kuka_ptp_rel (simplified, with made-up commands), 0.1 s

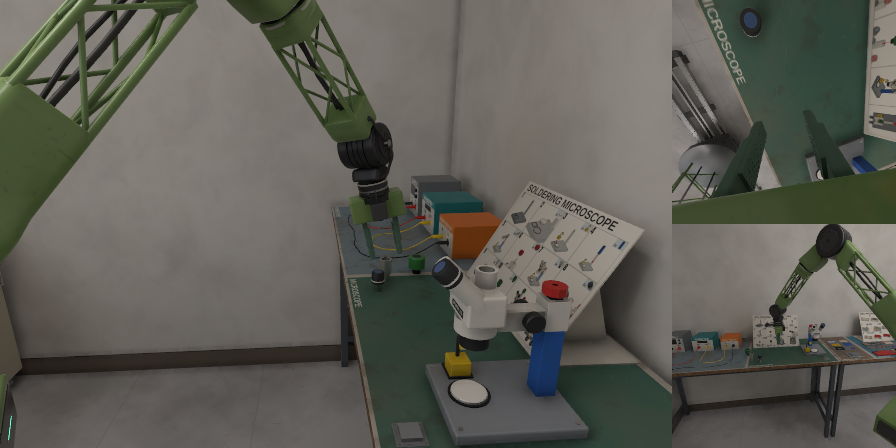R joints -14 39 101 -14 33 -34, 878 175 152, 17 -10 -98, 85 -49 20, 48. Torso joints 641. Base. Camera 307 -531 498, 51 81 -29, 84 -54 -2

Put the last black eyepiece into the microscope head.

PTP_REL {A1 -0.51, A2 1.80, A3 -3.16, A4 3.47, A5 2.87, A6 -2.31}
